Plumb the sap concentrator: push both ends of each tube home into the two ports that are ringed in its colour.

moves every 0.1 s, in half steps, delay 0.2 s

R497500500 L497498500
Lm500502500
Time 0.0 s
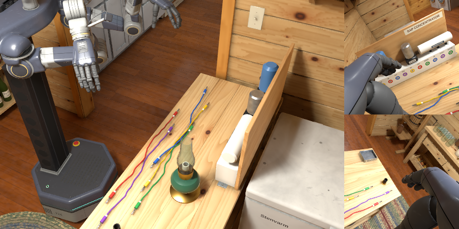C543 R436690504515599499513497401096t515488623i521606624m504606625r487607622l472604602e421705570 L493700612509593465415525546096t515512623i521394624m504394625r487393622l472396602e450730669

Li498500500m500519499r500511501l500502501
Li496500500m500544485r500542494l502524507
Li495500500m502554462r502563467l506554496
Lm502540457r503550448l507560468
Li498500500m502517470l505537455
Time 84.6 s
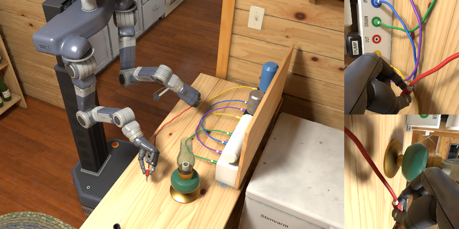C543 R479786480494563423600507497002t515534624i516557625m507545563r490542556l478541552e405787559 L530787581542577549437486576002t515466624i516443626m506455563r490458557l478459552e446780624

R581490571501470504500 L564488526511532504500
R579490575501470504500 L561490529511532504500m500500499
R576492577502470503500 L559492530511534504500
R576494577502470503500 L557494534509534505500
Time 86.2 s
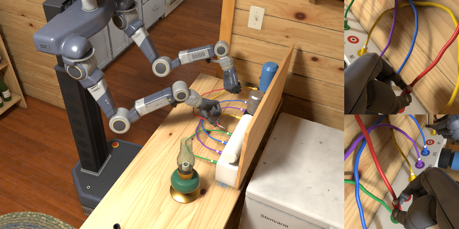C543 R552786547551568448559517579002t515534624i516557625m507545563r490543556l478541551e445776542 L584786604565574519530453583002t515466625i516443626m506455562r490457556l478458551e491760622

R524516501500490500500 L515512496503508500500t502486496i502514495
R508508497 L505504496t502488497i502512496
Lt501491498i501510497
hold
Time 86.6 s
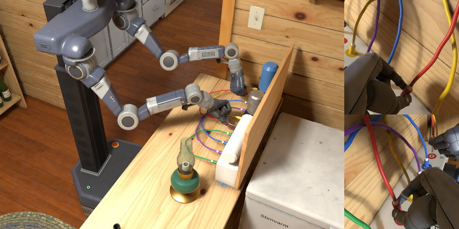C543 R564791552556570455546518587002t515534624i516557625m507545563r490543556l478541551e452771541 L591791604565574514540450577002t515466624i516442626m506455563r490457556l478458551e498754625

hold
hold
R502500499499500496500t503516495 L499498496501504502500
R506498498497502492500 L501498492501508502500
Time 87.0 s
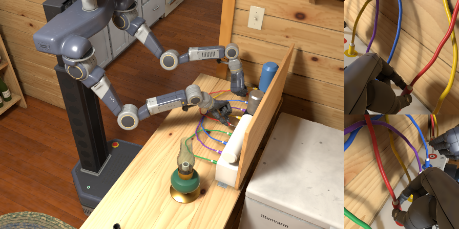C543 R564791552557570456546518587002t515534624i516557625m507545563r490543556l478541551e452771541 L592791604566574514540450577002t516466625i516442626m506455563r490457556l478458551e498754625

R509498495 L507496492
R511500494499500498500 L509498493
R512498493 L511498491
R512498493 L512496493
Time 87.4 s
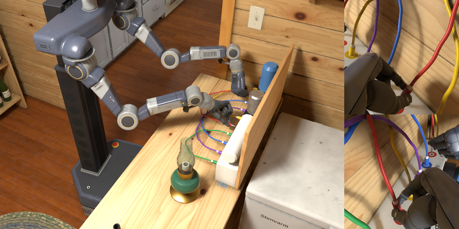C543 R565791551558567454548518586002t516534624i516557625m507545563r490543556l478541551e452771541 L593791603566575512543450575002t516466625i516442626m506455563r490457556l478458551e500752625

R512498493499500498500 L511498494495506491500
R512498493498500497500 L509500495489512483500
R512498493498500494500 L508502497487514480500
R509500493 L508500497488514479500
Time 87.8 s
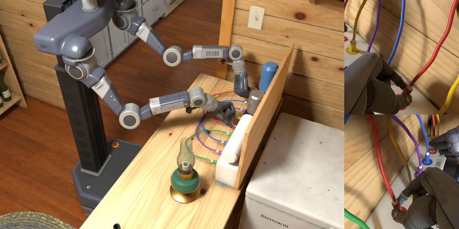C543 R569791549559566454548518586002t516534624i516557625m507545563r490543556l478541551e455769541 L596791601569572508544450575002t516466625i516442626m506455563r490457556l478458551e500751626

R508498494498498497500 L506502498488514479500
R506498495498498497500 L506502498488514479500t499490497
hold
L499500498498502497500
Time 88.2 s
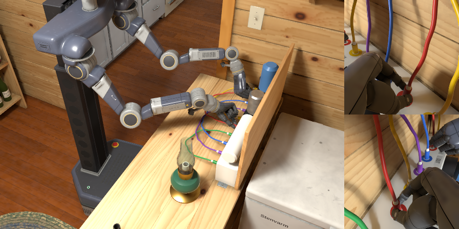C543 R572791548561564453547518586002t516534624i516557625m507545563r490543556l478541551e456768540 L598791600579562495544450575003t516466625i516443626m506455563r490457556l478458551e497756627

Lt500489496i502511496
L497498500t500490497i502509497
hold
hold
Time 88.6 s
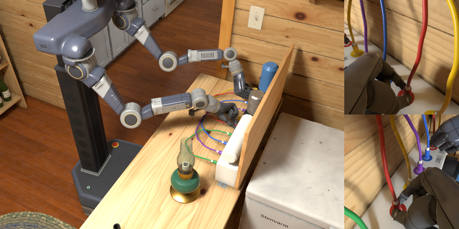C543 R572791548562563453547518586002t516534624i516557625m507545563r490543556l478541551e456768540 L599791599582557491544450575002t515466625i516443626m506455563r490457556l478458551e496758627

hold
R496500498
hold
hold
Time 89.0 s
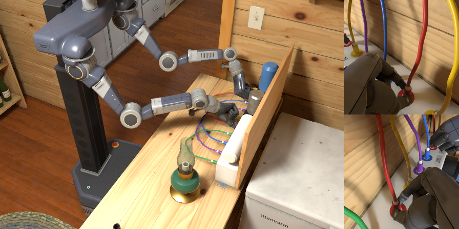C543 R572791548562563453547518586002t516534624i516557625m507545563r490543556l478541551e456768540 L599791599582557491544450575003t515466625i517443626m506455563r490457556l478458551e496758627

R497500500495500491500t502512496i502488496 L496498501497504492500t500493498i501507498
R496502498492498483500t501504499i501496499 L496500501493508485500t500497499i500502499
R494502499491496482500t500499500i500501500 L497502502491508482500t500501500i500499500e484518500
R494502499491496482500t500498500i500502500 L495502504489508483500t500502500i500498500
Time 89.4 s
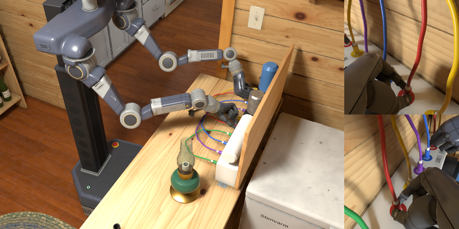C543 R572791548563561452548518586002t515534624i516557626m507545563r490543556l478541551e455769540 L599791599583555489543450575003t515466625i517443626m506455563r490457556l478458551e495759627

R488504501491496482500t500497500i499502500 L491502507490510485500t500503500i500497500
R482504506489494483500t500496500i499503499 L486504511492510483500t500504500i499496500
R477502510489494483500i499504499m500499505r500498504l500499502 L478502515491508482500t500504500i499494500m500501505r500501502l501502502
R473502511490496480500t500505500i501494500m500498512r500497510l501498508 L476500514491508482500t500493500i500505500m500502511r500502510l501503508
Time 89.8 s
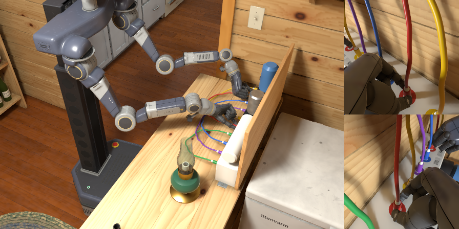C543 R571792548574546451547517587007t515532624i515561626m507545562r490543556l478541551e446775541 L598792600588542478542450576007t515469625i516440626m506455563r490457556l478458551e490765629

R479502509491496482500t500505500i500496500l501498508 L483502511492510483500t500493499i500508499e479530535
R488502507492496483500t500505500i501494500r500499506 L491502507490508485500t500493499i501509499e488532563
R497500502494498489500t500504500i501494500 L495504504494504492500t500494500i501508499r500500502e494520548
R500500500t500504500 L497502500t500497500i500503500
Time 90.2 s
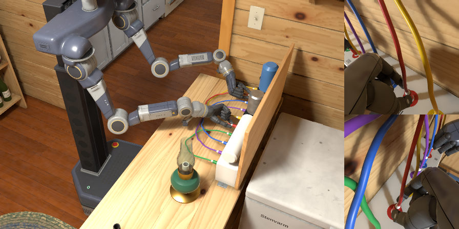C543 R567792550580534450546518587002t515534624i516559626m507543573r490540564l479539558e440779542 L595791602591529471541449576002t515466625i516442626m506457573r490460564l479461558e485771632

R500500497t500504500 L500498497t500499500i500504499
R502500496t500506498i501491497 L503498498t501485495i503518494m500500498r500500498l500499499
Rt502520493i504477491m500500498r500500498l500500498 Lt503473488i506530486m500500497r500500497l501500498
R503500495t504531485i507466482m500500497r500500497 L502498499t505464482i508537479m500500497l501500497
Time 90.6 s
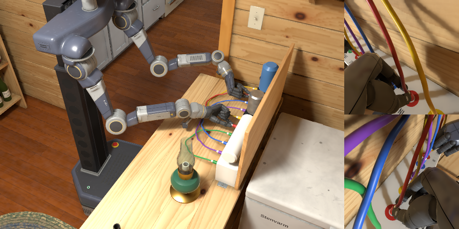C543 R567792550582529450546518587000t515536625i516556627m507543574r490540566l479539560e438780542 L594792603591526469540450577000t515464625i516445626m506457574r490460566l479461559e484773638

R508500494t504534483i508463479m500500497r500500497l501500497 L511498494t504465483i507535480m500500497r500500497l501500497
R514500489t504534482i508463479m500500497r500500497 L518498491t503470487i506530485m500500497r500500497e519488508
R523500484m500500497r500500497l501501497 L526498487m500500497r500500497l500500498e524486511
R532500480m500500497r500500497 L535500483t503469486i506531484m500500497r500500497l500500498e529480508
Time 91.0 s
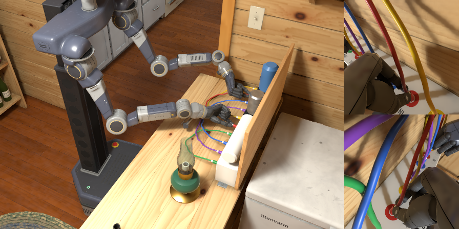C543 R568792550582529451546518587000t516538624i516555626m507543571r490540563l479539557e440779542 L595792602591526468541450577000t515463625i516447626m506456570r490460562l479461556e485772639

R537500476m500500497r500500497l500500498 L538500483500500497500t504468485i507532483m500500497l500499498e528480506
R537500473m500500497r500500497l500500498 L540500483t504467485i507533482m500500497r500499498e525480503
R536502474m500500497l500500498 Lt504466484i507534481l500499499
Lt504465483i507535480m500499498r499499498l500499499
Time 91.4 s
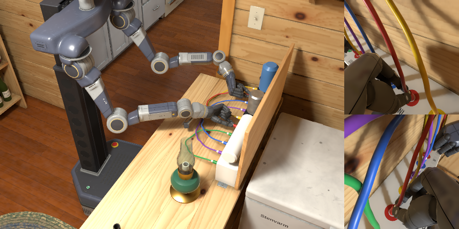C543 R568792550582529451546518587000t516537624i516554626m507543568r490540560l479540554e442777541 L595792602591526468541450577000t515464625i516447626m506456567r491460559l479461554e487771641

Rt504535483m500501498r500501498l500501499 Li507536479l500499499
Lt504464482m500499498r499499498l500499499
R533502474 L536502484
R524502479m500501498r499502499l500501499 L527502489
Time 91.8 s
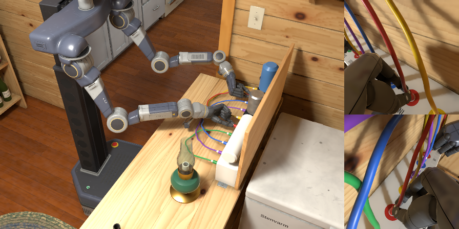C543 R569792550582530451545518587000t516537624i516554626m507544565r490540558l479540552e443777540 L596792601591526468541450576000t515463625i517447626m506456564r490459557l479459552e488771642

R512502486t504534483m500501499r499501500 L515502496i507536479r500499499l500500499
R505502491t502525489i505474487m500500502r500500501l500500501 L507500499t503474488i505526486m500501502r500500501l500501501
R498500494t500507497i501495496m500499506r500499506l501497503 L498500501500500500500t501493496i501505496m500501506r500501504l501501504
R498496494502502503500t499493500i499510499m500499510l501498505 L499498498502498503500t500507500i499490499m500503508r500501506l500501505
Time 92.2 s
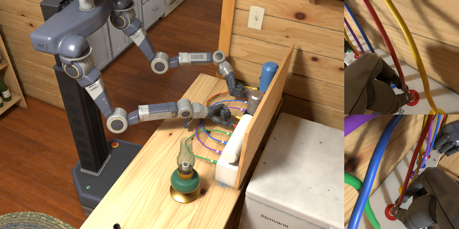C543 R568792550582529451546518587000t516537624i516554626m507545563r490542556l478542551e441778541 L595792602591525468541450576000t515463625i517447626m506455563r490458556l478459551e486773642

R499490496506504511500t500490501i499511499m500498505r500499504l500499504 L498492494505494509500t500510500i499488499m500500508r500501505l500501504
R497478502510504515500t500489501i499511500m500499504r500500502l500500503 L490480490507490515500t500510501i498487500r500500502
R492464509512504519500t500495500m499500502r500500502 L483466491508488517500t500505501i499495501m500500502r500500502l501500502
R485448510508508514500t500491500i500510500r500500502l500500502 L480454498504488512500t500509500i500491500m500500502r500500502
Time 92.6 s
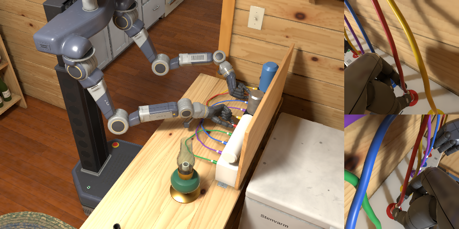C543 R569792549580533450547518587005t515532624i516561625m507543572r490541562l479539556e441778541 L596792601591529471541450576004t515468624i516439625m506457571r490459562l478460556e486773641

R479434509505512506500t500484500i500515500m500501501r500500502 L481440505499488508500t500515500i500485500m500500501r500500502l501500502
R469416506507516505500t500482500i500516500r500500502l500500502 L476424511496484508500t500517500i500483500r500500502
R458400505508522507500t500488500 L471410515493480508500
R446400496508528507500 L464406518492476509500i500495500r500501501l500501501
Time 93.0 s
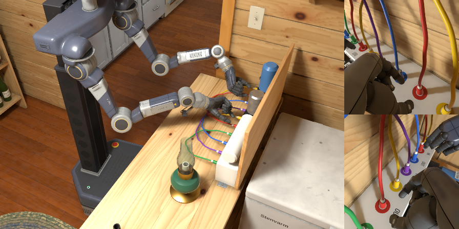C543 R564779551572545448551516584029t515517624i515578625m506544574r490540565l478539558e446776543 L591780602590540481537452580028t515483624i515423625m506457574r490459564l479460558e486772640

R436408490509530508500 L458408521490472510500
R427416479512532509500 L453414524490466513500e505490478
R418428470512532509500 L449422530488464514500e506488475
R412444462510534510500 L446434532487462516500
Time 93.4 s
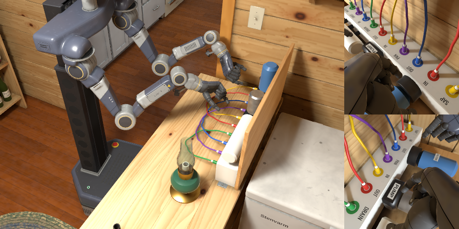C543 R554760550560551439565514575041t515508624i515585625m507544574r490540566l478539560e449774544 L584762606589544494526459587040t515491625i515415625m506457574r490460566l478461560e487771638

R405460457510534510500 L443450535485460517500
R403476454510536510500 L444468536487460516500
R403492451510536510500 L444488536487462516500
R404518453510534510500 L446516535487462516500
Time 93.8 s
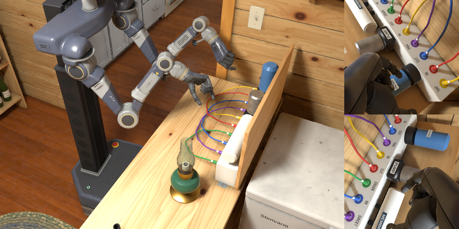C543 R534748542540560431580513558041t515508624i515585625m507544574r490540566l478539560e452772545 L572748614582555514503471595041t515492625i515415625m506457574r490460566l478461560e488769634

R410542457510534510500 L448542534487462516500
R422564462510530510500 L454566532490468513500
R434580468509524508500 L464582526493474511500
R449584477507520505500 L474582518493480508500
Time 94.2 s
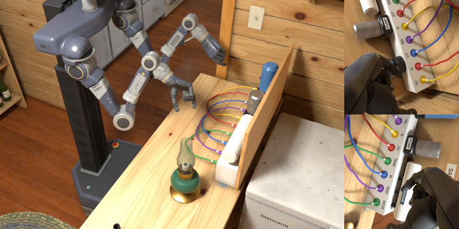C543 R512751531517568429592514536041t515508624i515585625m507544574r490540566l478539560e446776545 L560752623568566530478480595041t515492625i515415625m506457574r490460566l478461560e481773633

R463576486504514505500 L480570513495486507500
R478556492502508503500 L486550508498492504500
R489534496501504502500 L494530505498496501500
R494516499 L497514502
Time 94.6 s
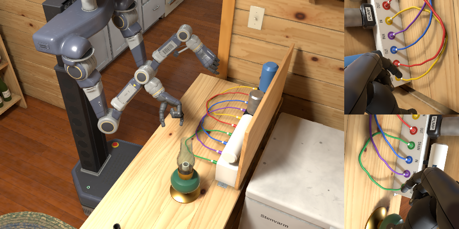C543 R500769526503573431596517522041t515508624i515585625m507544574r490540566l478539560e427785549 L553769627558572537464482592041t515492625i515415625m506457574r490460566l478461560e467782639

hold
hold
hold
R497498500
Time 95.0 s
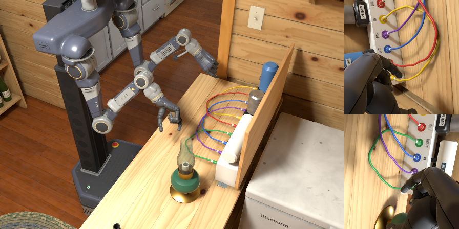C543 R498774525502573432596517521041t515508624i515585625m507544574r490540566l478539560e422786550 L552774628557573537463483591041t515492625i515415625m506457574r490460566l478461560e463783641

hold
R497498500500502500500
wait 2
R498500501
hold
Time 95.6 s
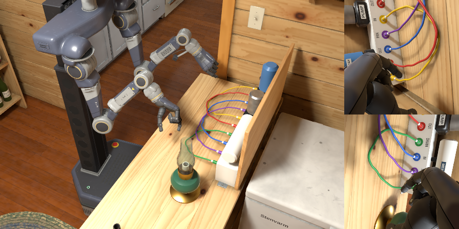C543 R498774525501573432596517520041t515508624i515585625m507544574r490540566l478539560e422786550 L552774628557573537463483591041t515492625i515415625m506457574r490460566l478461560e463783641

hold
hold
hold
hold
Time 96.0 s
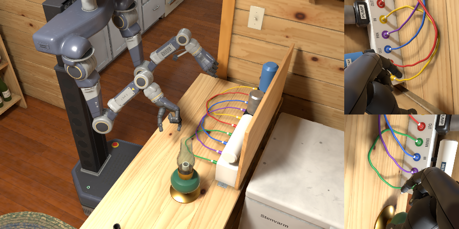C543 R498774525501573432596517520041t515508624i515585625m507544574r490540566l478539560e422786550 L552774628557573537463483591041t515492625i515415625m506457574r490460566l478461560e463783641

hold
hold
hold
hold
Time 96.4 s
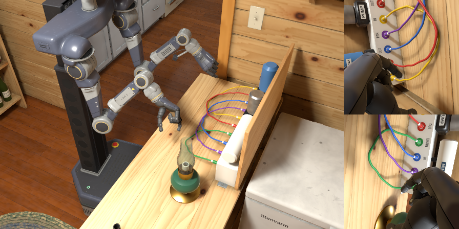C543 R498774525501573432596518520041t515508624i515585625m507544574r490540566l478539560e422786550 L552774628557573537463483591041t515492625i515415625m506457574r490460566l478461560e463783641

done
